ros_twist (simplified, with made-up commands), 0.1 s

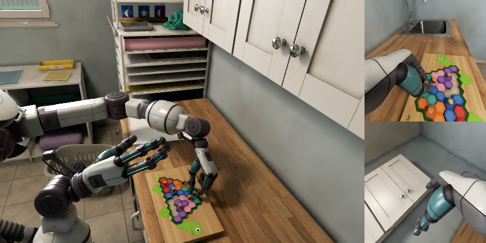R 666 -255 411, 78 60 19, 49 -77 42, 119, tips 21 -14 152, 30 130 154, 6 130 155. L 860 -109 48, -37 -25 -89, -58 81 1, 5, tips 21 -40 153, 24 -75 155, 9 -55 83. Camera 653 -772 803, 17 83 -53, 98 -17 5

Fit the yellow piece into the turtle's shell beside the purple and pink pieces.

right_twist: {linear: {x: 0.000, y: 0.000, z: 0.000}, angular: {x: 0.00, y: 0.00, z: 0.00}}
right_gripper: {position: 0.119}
right_thumb: {thumb_x: 0.000, thumb_y: 0.000, thumb_z: 0.000}
right_index: {index_x: 0.000, index_y: 0.000, index_z: 0.000}
right_middle: {middle_x: 0.000, middle_y: 0.000, middle_z: 0.000}
left_twist: {linear: {x: -0.007, y: 0.021, z: 0.065}, angular: {x: 0.00, y: 0.00, z: 0.09}}
left_gripper: {position: 0.009}
left_thumb: {thumb_x: 0.000, thumb_y: 0.000, thumb_z: 0.000}
left_index: {index_x: 0.000, index_y: 0.000, index_z: 0.000}
left_middle: {middle_x: 0.000, middle_y: 0.010, middle_z: 0.030}
